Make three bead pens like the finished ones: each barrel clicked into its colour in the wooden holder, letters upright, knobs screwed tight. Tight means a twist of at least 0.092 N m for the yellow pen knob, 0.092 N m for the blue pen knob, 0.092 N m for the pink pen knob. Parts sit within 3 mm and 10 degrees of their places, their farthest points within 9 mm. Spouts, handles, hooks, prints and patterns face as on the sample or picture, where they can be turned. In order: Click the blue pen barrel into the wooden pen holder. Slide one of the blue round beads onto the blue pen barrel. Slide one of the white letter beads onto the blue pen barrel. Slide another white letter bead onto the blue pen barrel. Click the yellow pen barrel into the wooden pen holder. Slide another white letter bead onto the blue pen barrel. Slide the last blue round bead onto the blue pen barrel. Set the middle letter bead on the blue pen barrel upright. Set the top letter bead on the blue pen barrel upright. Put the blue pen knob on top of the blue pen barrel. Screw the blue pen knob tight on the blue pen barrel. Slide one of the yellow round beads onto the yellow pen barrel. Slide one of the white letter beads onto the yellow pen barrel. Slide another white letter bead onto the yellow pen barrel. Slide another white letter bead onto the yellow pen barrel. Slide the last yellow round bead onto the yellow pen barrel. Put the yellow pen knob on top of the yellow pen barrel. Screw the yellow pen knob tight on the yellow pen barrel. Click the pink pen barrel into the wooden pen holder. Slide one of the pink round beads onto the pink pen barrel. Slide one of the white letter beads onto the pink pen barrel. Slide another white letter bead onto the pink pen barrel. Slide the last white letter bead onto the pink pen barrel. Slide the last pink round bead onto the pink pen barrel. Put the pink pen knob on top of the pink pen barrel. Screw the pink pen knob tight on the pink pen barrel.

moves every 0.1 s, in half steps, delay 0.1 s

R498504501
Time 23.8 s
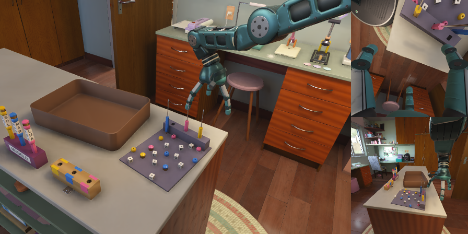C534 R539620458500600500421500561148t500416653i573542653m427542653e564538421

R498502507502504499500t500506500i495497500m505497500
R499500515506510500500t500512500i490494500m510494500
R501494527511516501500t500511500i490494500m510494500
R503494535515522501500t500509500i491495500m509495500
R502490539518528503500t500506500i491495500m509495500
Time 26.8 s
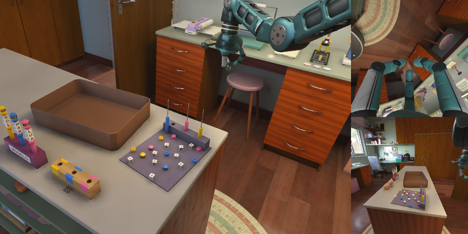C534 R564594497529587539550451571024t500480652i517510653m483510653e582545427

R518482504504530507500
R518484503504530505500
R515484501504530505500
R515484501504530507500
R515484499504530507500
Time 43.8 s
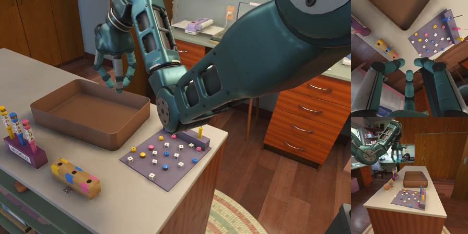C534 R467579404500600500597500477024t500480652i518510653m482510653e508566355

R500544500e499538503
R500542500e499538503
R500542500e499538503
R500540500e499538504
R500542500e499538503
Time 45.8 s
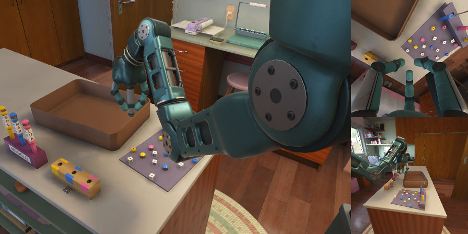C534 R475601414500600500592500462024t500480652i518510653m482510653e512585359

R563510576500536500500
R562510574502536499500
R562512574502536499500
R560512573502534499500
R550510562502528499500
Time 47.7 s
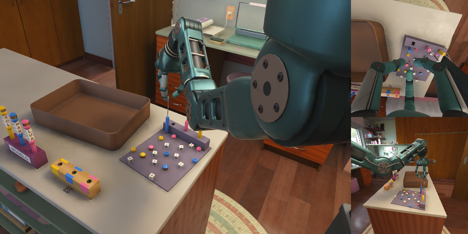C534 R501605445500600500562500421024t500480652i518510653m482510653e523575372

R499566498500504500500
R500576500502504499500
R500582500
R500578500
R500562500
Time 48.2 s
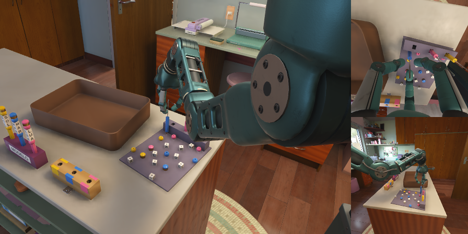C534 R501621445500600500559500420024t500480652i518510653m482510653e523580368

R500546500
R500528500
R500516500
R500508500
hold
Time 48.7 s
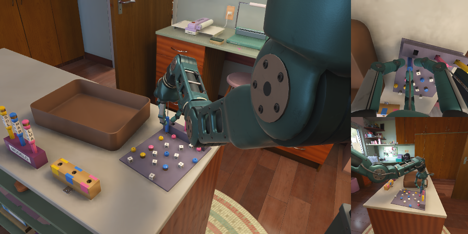C534 R501632445500600500559500420024t500480652i518510653m482510653e524582366

hold
hold
R501502502
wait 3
Rt500505500i495497500m505497500
hold
Rt500505500i495497500m505497500
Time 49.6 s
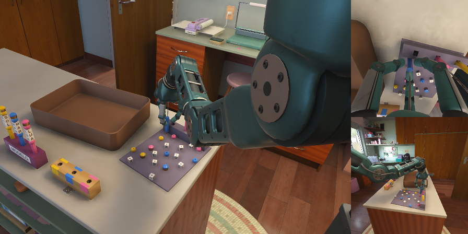C534 R501632445500600500559500420020t500482653i516509653m484509653e524582366

Rt500505500i495497500m505497500
Rt500505500i495497500m505497500
Rt500505500i495497499m506497499
Rt500502498i496498497m504498497
Rt500505497i492495495m508495495
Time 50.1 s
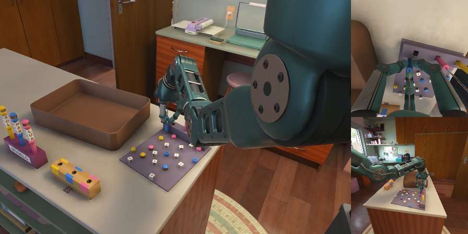C534 R501632445500600500559500420009t500487653i511506654m489506654e524582366

R500500500
R500494500
R500486500
R500480500
R500478500
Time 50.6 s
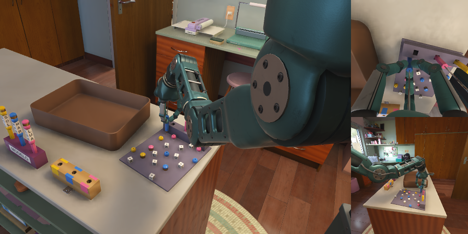C534 R501630445500600500559500420008t500488652i511506653m489506653e524581366

R501478502
R500484500
R500490500
hold
R500500500
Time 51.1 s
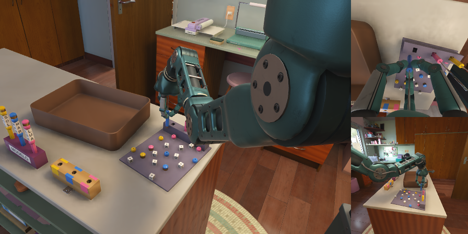C534 R501625445500600500559500420008t500488652i511506653m489506653e524581367

hold
hold
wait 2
R498488501t500509496i488493493m512493493
R495476497t500514492i482489488m518489488
R484474484500490500500t500514492i481489487m519489487
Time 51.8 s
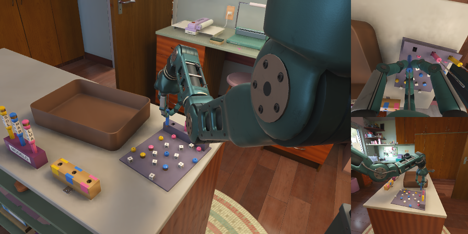C534 R501623445500600500559500420007t500488652i510506653m490506653e523580367

R470482468500480500500t500514492
R455488454500472500500
R445490447498468501500
R440494440498464501500
R438496440500464500500
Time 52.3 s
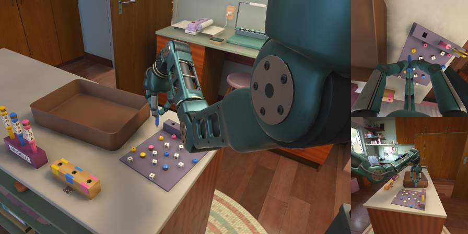C534 R489618433500600500578500437006t500489652i510506652m490506652e519584362

R440498440500464500500
R441498442498464501500
R441500442498462501500
R439500442498462501500
R438500440500464500500
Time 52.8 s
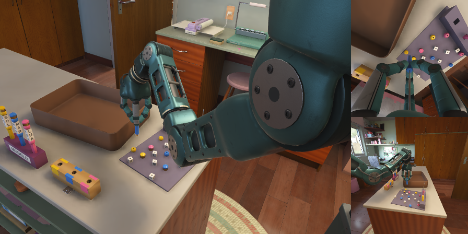C534 R475617419500600500593500463006t500489652i510506652m490506652e514588358

R440502440500464500500
R440502440498464501500
R441502442498464501500
R441502442500464500500
R441502442500464500500
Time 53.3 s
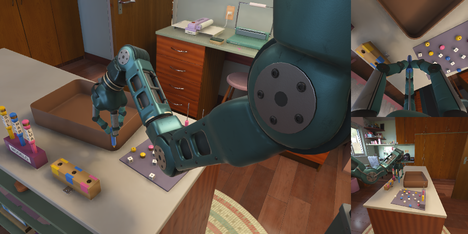C534 R458617404500600500600500496006t500489652i510506652m490506652e507589352

R440504440498464501500
R441504442498464501500
R441506442500464500500
R441506443500464500500
R450506451498470501500
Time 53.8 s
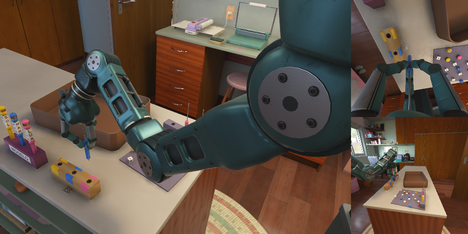C534 R443618388500600500596499529006t500489652i510506652m490506652e499588348

R463506464499478503500
R478508478501486502500
R488506489500492500500
hold
hold
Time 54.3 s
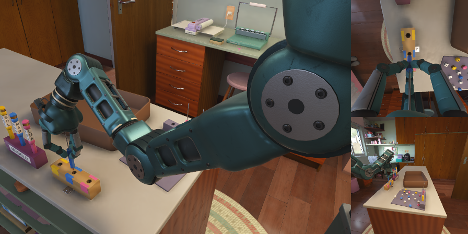C534 R435619381500600500590500543006t500489652i510506652m490506652e494587345

R500504500
hold
hold
hold
R500514500t500514492i481489487m520489487
R500526500
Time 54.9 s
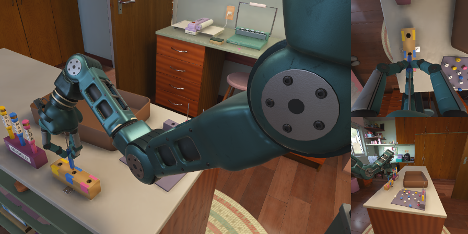C534 R435619381500600500590500543006t500489652i510506652m490506652e494587345

R500530500499500498500t500515492
R498526501
R500522500
R500518500
R500512500
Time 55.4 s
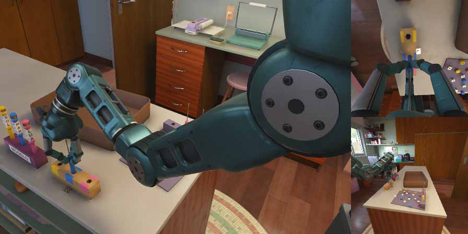C534 R435625381501600500590499543006t500489652i510506652m490506652e495588344

R500506500
hold
hold
R500516500t500521487i473484479m527484479
R500526500t500523485i471483477m529483476
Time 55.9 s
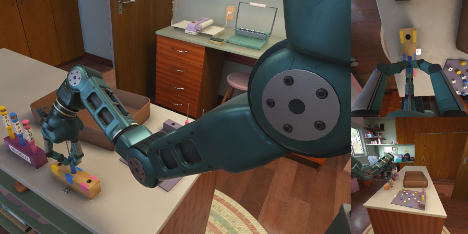C534 R435627381501600500590500543006t500489652i510506652m490506652e495588344

R502532499
R500534500
R500534500i471483477
R500540500i470483476m529483476
R500544500
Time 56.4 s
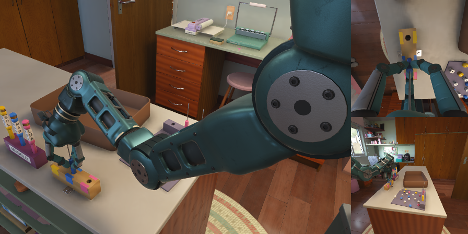C534 R435631381500600500590500543005t500489651i510506652m491505651e496589344

R498536501
hold
hold
hold
R500512500
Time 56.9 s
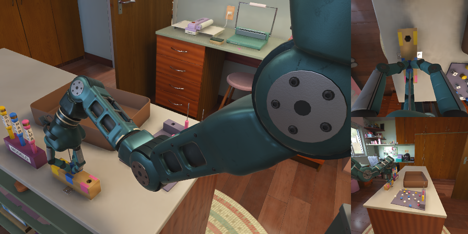C534 R435633381500600500590500543005t500489651i509505651m490506651e496589343

R500504500
R498500501
R500498500
R500496500
hold
hold
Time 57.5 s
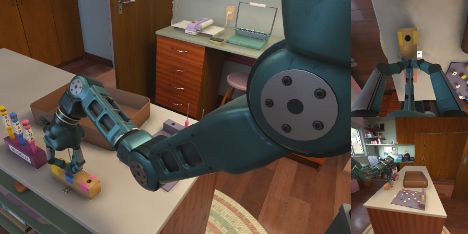C534 R435632381501600500590499543006t500489651i510506652m490506651e496589343

Rt500512494i484491490m516491490
Rt500500499i499500500m501500500
Rt500499500i501500500m499500500
Rt500499499i501501499m499500499
Rt500499499i501501499m499500499
Rt500498499i502501499m499501499
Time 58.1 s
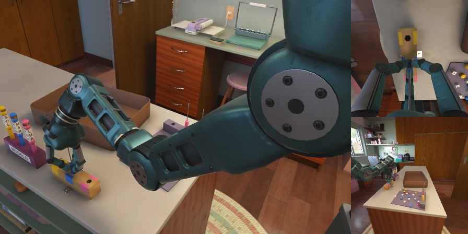C534 R435632381501600500590499543011t500486651i512507652m488507652e496589344

Rt500494501i505503500m495503500
hold
hold
hold
Rt500499500
hold
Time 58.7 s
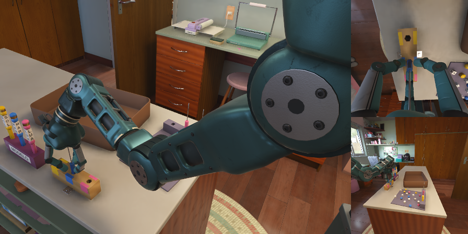C534 R435632381501600500590499543023t500480652i517510652m483510652e496589344

R500490500
R500466500
R498434501
R500408500
R500400500
R500408500
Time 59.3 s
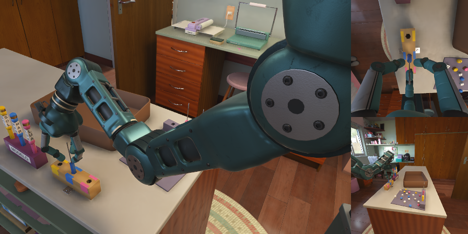C534 R435616382500600500590500543023t500480652i517510652m483510652e493585347

R508432504500504500500
R520462508500508500500
R542492520497518499500
R568514534497528499500
R589530546500534500500
